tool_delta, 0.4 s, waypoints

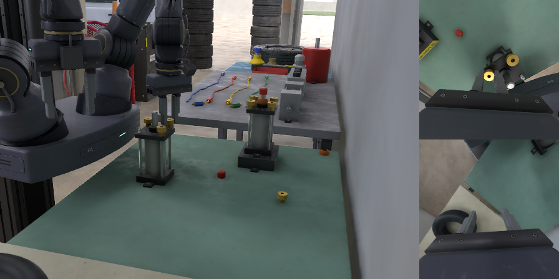R -243 198 724, 0 100 0, 84 0 54, 60. L -97 312 1056, 0 100 0, -83 0 -56, 21. Base. Camera 473, 1 33 95, 100 -3 0

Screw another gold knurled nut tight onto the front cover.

R500500500 L501500502500500502515 B500500500
